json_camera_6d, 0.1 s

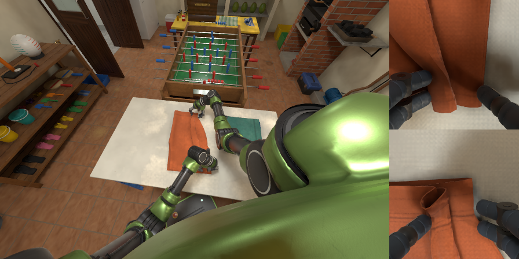R 9 -116 1027, -22 50 84, 97 20 14, 44, tips 0 -31 145, 12 30 146, -12 30 146. L 75 244 805, -4 53 85, 100 10 -1, 44, tips 0 32 145, 12 -30 146, -12 -30 147. Base. Head -26 57. Camera 838, 0 -53 -85
{"right": {"position": [0.009, -0.116, 1.027], "rotation": [0.097, -0.843, 0.529, 0.971, 0.198, 0.137], "gripper": 0.044, "thumb": [0.000, -0.031, 0.145], "index": [0.012, 0.030, 0.146], "middle": [-0.012, 0.030, 0.146]}, "left": {"position": [0.075, 0.244, 0.805], "rotation": [0.089, -0.842, 0.531, 0.995, 0.098, -0.011], "gripper": 0.044, "thumb": [0.000, 0.032, 0.145], "index": [0.012, -0.030, 0.146], "middle": [-0.012, -0.030, 0.147]}, "base": [0.000, 0.000, 0.000], "head": [-0.450, 1.000]}

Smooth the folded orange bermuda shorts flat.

{"right": {"position": [0.021, -0.114, 1.026], "rotation": [0.097, -0.845, 0.526, 0.981, 0.171, 0.094], "gripper": 0.044, "thumb": [0.000, -0.031, 0.145], "index": [0.012, 0.030, 0.146], "middle": [-0.012, 0.030, 0.146]}, "left": {"position": [0.088, 0.244, 0.805], "rotation": [0.089, -0.844, 0.529, 0.996, 0.075, -0.048], "gripper": 0.045, "thumb": [0.000, 0.032, 0.146], "index": [0.012, -0.030, 0.146], "middle": [-0.012, -0.030, 0.146]}, "base": [0.000, 0.000, 0.000], "head": [-0.450, 1.000]}
